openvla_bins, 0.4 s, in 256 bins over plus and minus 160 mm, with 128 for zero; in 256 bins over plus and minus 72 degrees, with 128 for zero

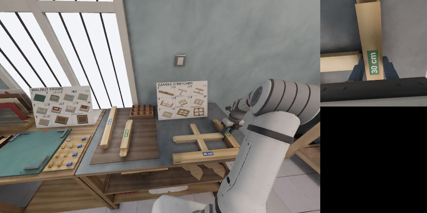R 453 179 727, 0 81 59, 100 -6 8, 39. Base. Camera 618, 0 -80 -60

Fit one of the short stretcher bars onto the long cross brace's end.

116 131 125 128 128 128 0 128 128 128
